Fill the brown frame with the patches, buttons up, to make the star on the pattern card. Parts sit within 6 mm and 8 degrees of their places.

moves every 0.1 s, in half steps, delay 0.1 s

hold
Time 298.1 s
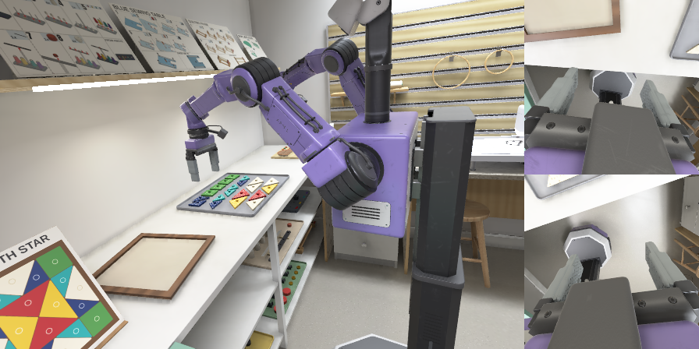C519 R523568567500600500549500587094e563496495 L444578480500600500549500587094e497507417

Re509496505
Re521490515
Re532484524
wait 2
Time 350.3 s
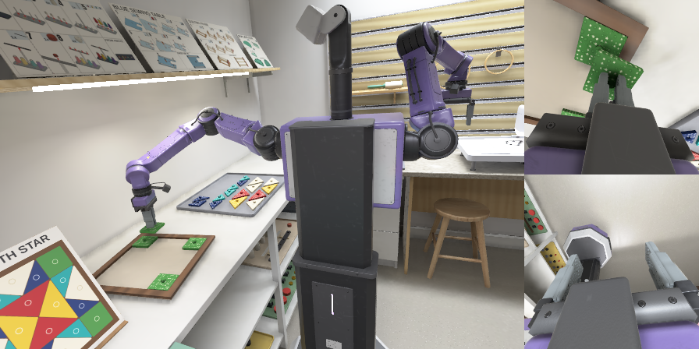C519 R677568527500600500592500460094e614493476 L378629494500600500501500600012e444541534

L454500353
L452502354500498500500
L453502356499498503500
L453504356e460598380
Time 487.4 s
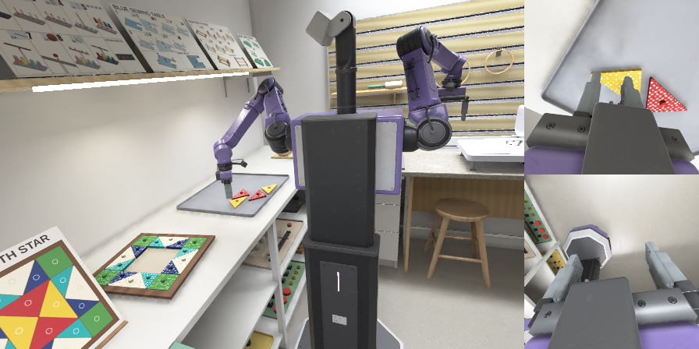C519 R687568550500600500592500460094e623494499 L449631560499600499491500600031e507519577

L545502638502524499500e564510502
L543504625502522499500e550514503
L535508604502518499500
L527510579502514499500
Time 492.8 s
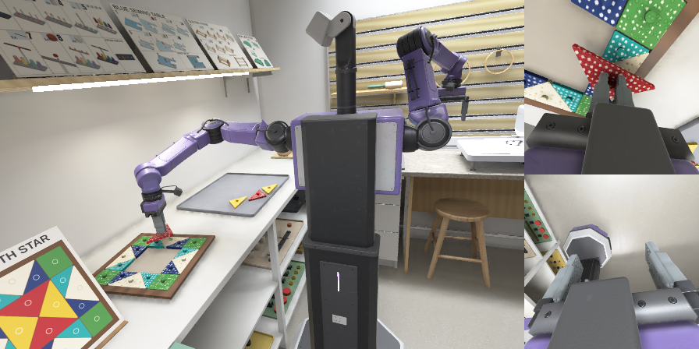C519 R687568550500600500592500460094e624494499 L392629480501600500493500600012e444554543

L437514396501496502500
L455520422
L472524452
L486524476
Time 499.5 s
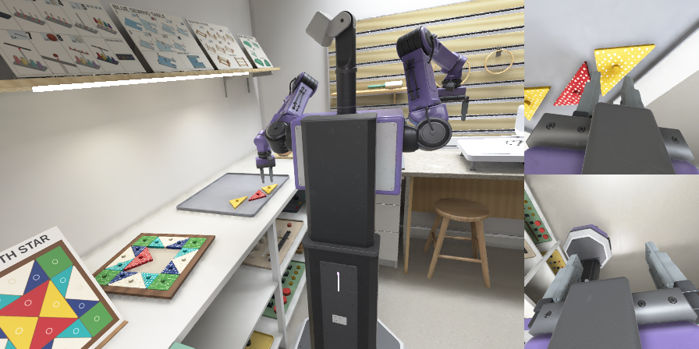C519 R687568550500600500592500460094e623494499 L494633598500600500600500510032e544518566

hold
hold
hold
L499516503
L499532503
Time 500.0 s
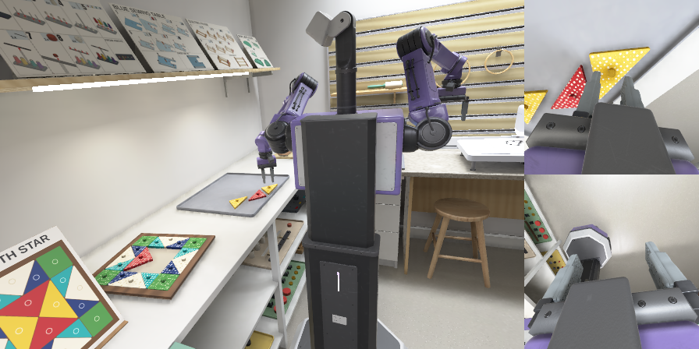C519 R687568550500600500592500460094e624494499 L495633599500600500600500509032e544518567

L499544503
L499542503
L499532503
L500520500
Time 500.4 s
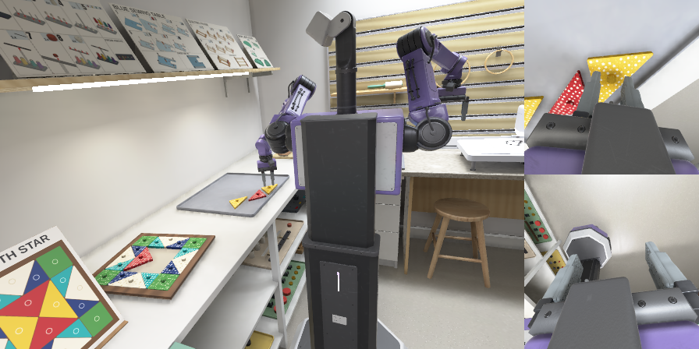C519 R687568550500600500592500460094e624494499 L494638600500600500600500509032e542521570

L500510500
L500504500500500500500
hold
L500502500500500500468
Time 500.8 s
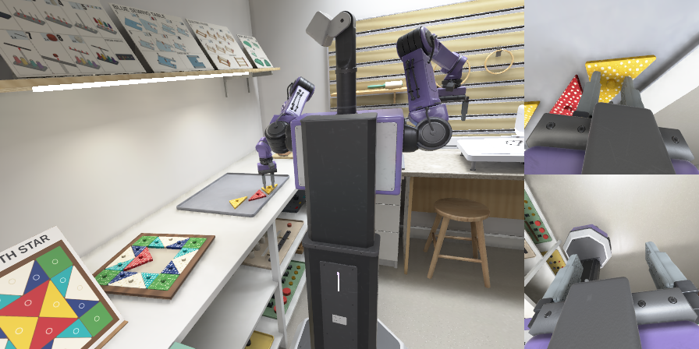C519 R687568550500600500592500460094e624494499 L494641600500600500600500509032e541522571

hold
hold
hold
L500498500
L500486500e509496492
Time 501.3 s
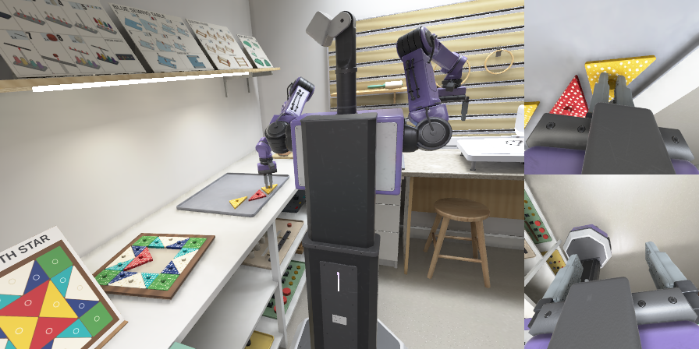C519 R687568550500600500592500460094e624494499 L494641600500600500600500509012e541522571

L499468498e513488483
L491448489500496500500e514474473
L480434474500490500500e509464467
L456440445498480501500e491460473
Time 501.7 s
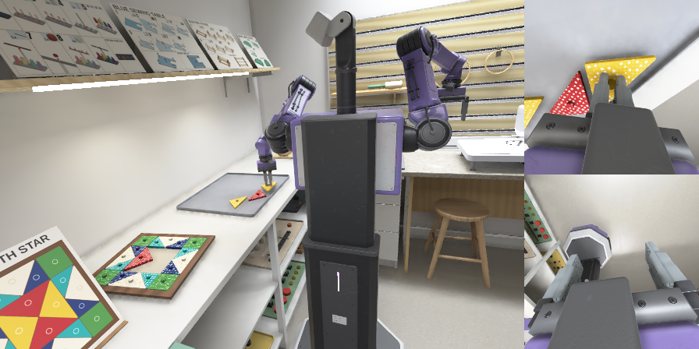C519 R687568550500600500592500460094e623494499 L494638600500600501600500509012e542521569

L434454418499470498500e474462483
L416474396499460498500e455468498
L408488385499456498500e442476511
L405496380498454501500
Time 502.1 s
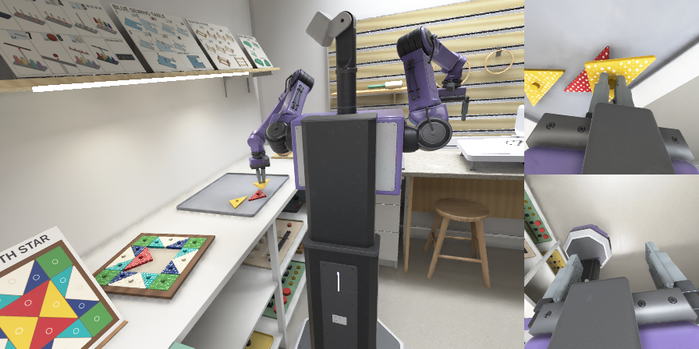C519 R687568550500600500592500460094e624494499 L484629588501600501597499525012e540515566

L405498380498454501500
L405500377498454501500e412492523
L405500377498454501500e403498524
L406500374498454501500e398506524
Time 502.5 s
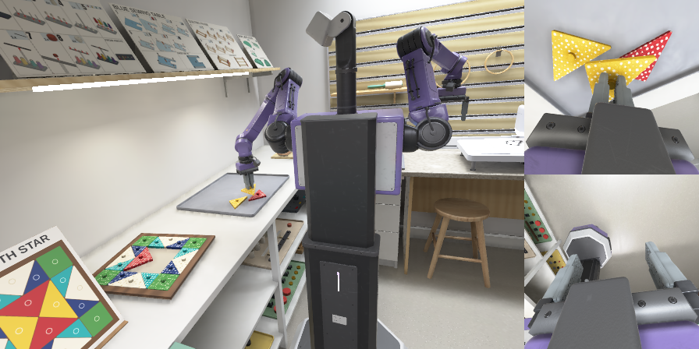C519 R687568550500600500592500460094e624494499 L470629570501600501588499547012e528512569

L406500374498452501500e389510520
L406500374498452501500e385514516
L406500374499452503500e378520509
L406500374499452503500e375524503
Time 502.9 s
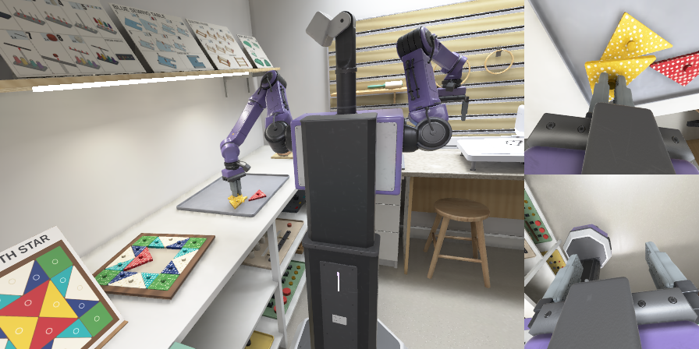C519 R687568550500600500592500460094e624494499 L456629551501600501574499567012e511513572

L406500374499452503500
L404500375497452502500
L405500372497452502500
L405500372497452502500
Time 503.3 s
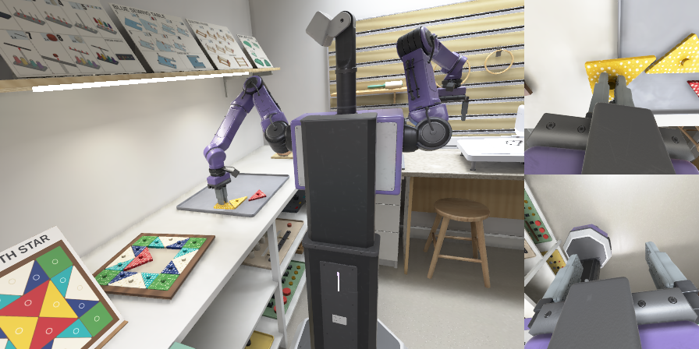C519 R687568550500600500592500460094e624494499 L442629533501600501555499583012e492516571

L407500371498452501500e378550462
L407500371498452501500e383556457
L405500372498452501500
L406500374498452501500
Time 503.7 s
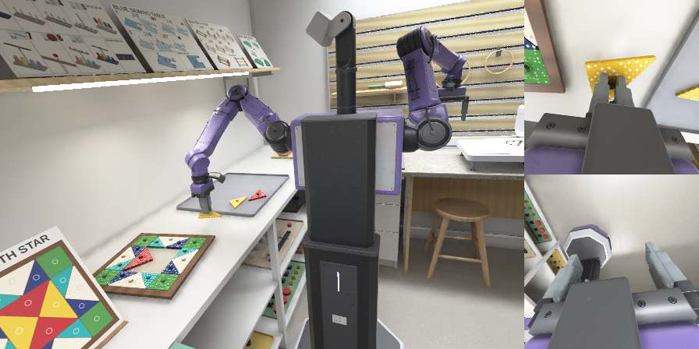C519 R687568550500600500592500460094e624494499 L430629517501600501536499593012e473523566

L406500374498452501500
L408500373499452503500
L408500373499452503500
L406500374499452503500e420608431
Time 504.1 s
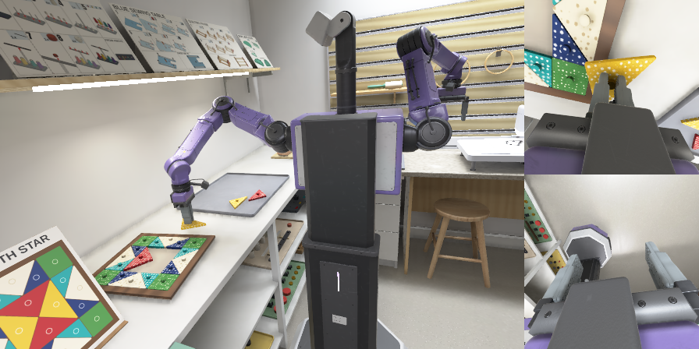C519 R687568550500600500592500460094e624494499 L416629498501600500511499599012e457532557

L408502378498454501500e427634429
L414508388498458501500e440636428
L427514402498464501500e453620423
L446524427499474503500
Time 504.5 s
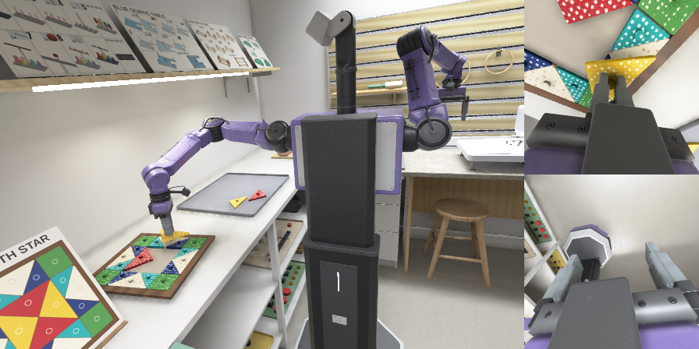C519 R687568550500600500592500460094e624494499 L401630478501600500484500599012e446550547

L466528453501482502500
L481524476
L491518492
L496510498
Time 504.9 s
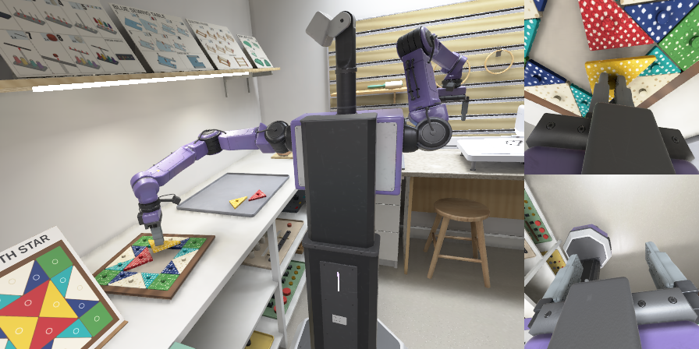C519 R687568550500600500592500460094e624494499 L395634470501600500474500597012e442561538

hold
hold
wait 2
L500510500500498500500
L500520500500496500500
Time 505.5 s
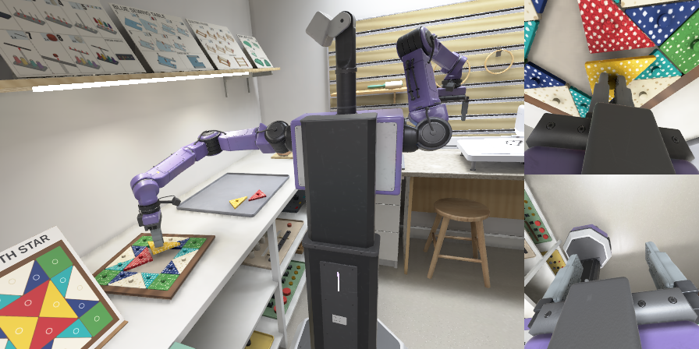C519 R687568550500600500592500460094e624494499 L395635470500600500474500597012e441562537

L500528500
L500530500
L498524504
L495520507
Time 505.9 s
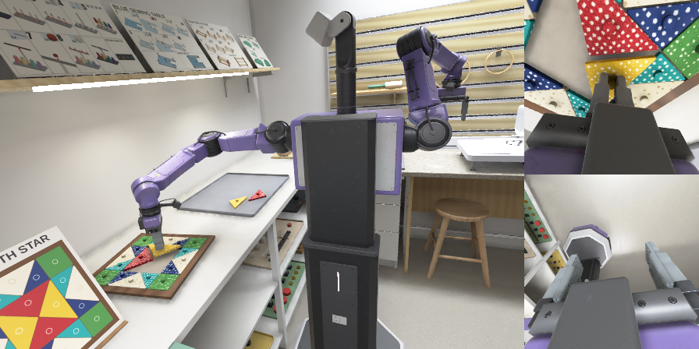C519 R687568550500600500592500460094e624494499 L395638470500600500472500596012e441563536

hold
hold
hold
hold
